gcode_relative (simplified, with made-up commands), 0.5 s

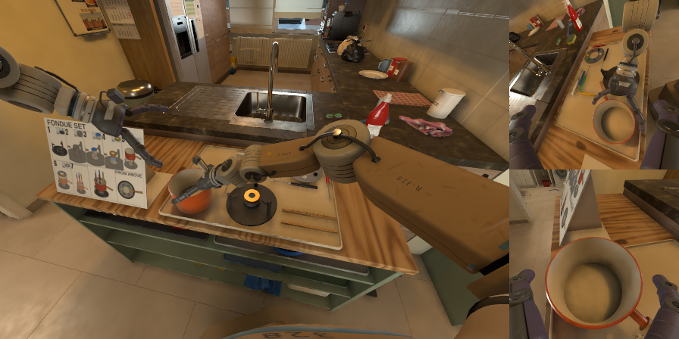R 571 100 110, 52 63 -58, 77 -64 0, 126, tips 0 -92 134, 0 92 135. L 566 126 318, 17 -76 -63, -93 8 -35, 126, tips 0 92 134, 0 -92 135. Base. Head -13 44. Camera 101 -17 589, 70 -17 -69, -23 -97 0

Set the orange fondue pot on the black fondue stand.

T1 G91 G1 X-0.1 Y0.4 Z-13.1
T2 G91 G1 X-0.1 Y-0.3 Z0.0
